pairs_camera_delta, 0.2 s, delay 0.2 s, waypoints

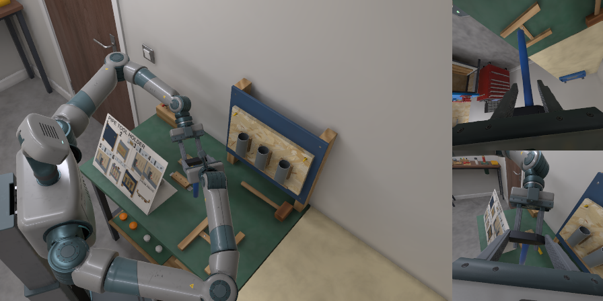R -115 40 1483, -30 -25 92, 94 -22 25, 86. L -121 67 1531, 24 97 -3, 94 -23 25, 50. Base. Camera 2423, 6 -63 -78

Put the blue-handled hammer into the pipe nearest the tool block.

R: position x=+34 y=-25 z=-40 rotation rx=+0.1 ry=+4.1 rz=+5.4 grip=-10 | L: position x=-17 y=-58 z=+13 rotation rx=-0.1 ry=-0.3 rz=-0.1 | base forward=+0 left=+0 turn_left=+0.0
